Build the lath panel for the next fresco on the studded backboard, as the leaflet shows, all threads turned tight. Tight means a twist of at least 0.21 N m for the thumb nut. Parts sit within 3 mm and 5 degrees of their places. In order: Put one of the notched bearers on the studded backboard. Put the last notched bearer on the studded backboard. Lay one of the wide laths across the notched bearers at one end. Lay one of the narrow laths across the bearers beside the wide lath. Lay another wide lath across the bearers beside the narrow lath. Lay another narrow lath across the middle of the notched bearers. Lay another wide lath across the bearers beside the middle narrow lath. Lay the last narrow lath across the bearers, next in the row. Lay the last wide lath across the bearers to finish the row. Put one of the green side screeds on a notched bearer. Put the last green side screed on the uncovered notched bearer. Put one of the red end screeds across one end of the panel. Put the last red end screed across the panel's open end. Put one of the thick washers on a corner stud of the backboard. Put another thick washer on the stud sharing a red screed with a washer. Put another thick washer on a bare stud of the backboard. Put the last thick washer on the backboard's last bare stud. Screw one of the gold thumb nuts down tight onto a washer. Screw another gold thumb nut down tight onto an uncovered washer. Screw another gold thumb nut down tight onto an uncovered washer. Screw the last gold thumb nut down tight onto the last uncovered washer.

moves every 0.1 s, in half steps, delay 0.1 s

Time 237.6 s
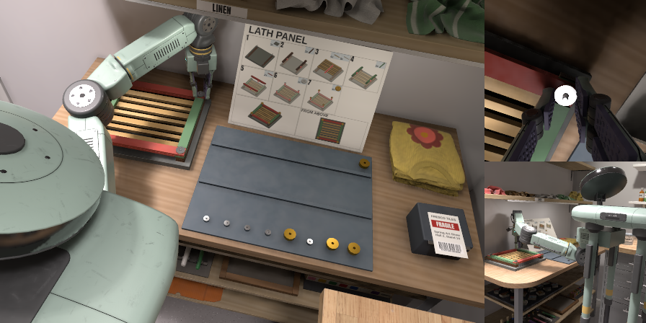C550 R487702483500600500598500522022e426665421

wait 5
R498500501
hold
hold
hold
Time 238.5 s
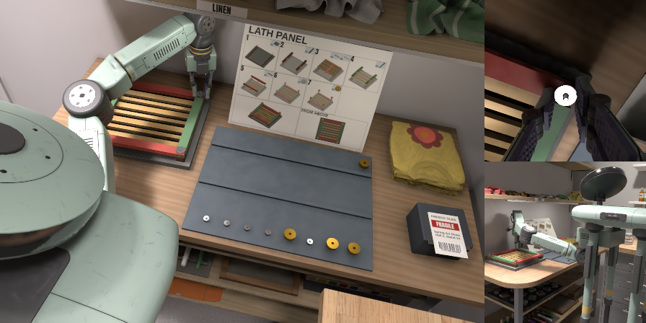C550 R486702483500600500598500522022e426665421

hold
R500500500500500500510
R500500500500500500507
hold
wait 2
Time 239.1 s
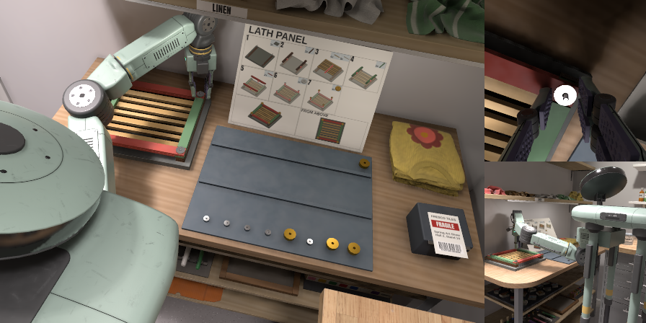C550 R487702483500600500598500522029e426665421

hold
R500500500500500500484
hold
hold
hold
